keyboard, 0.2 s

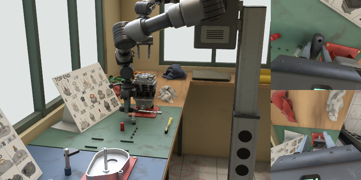R 46 343 1907, 0 100 0, 100 0 8, 50. L -50 572 1590, -1 100 0, 22 0 97, 33. Base. Camera 1435, 0 28 96, 100 1 0

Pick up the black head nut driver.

R> d10 r10 s31 q16 L> d5 r42 i2 e2 x10
